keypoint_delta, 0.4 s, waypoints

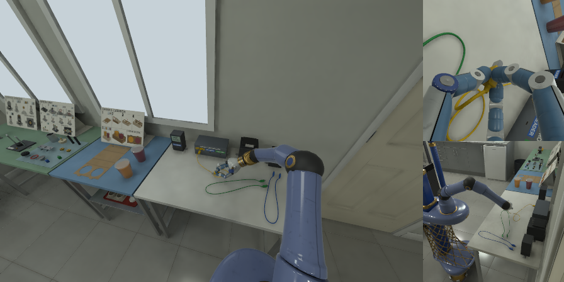R 35 662 547, -81 58 4, -25 -40 88, 7, tips 0 -11 147, 9 1 142, -10 10 145. Base. Camera 779, 0 62 79, 100 0 0

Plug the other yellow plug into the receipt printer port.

R499500500498498506501503494t500516491i492495495m513485489 B499462500
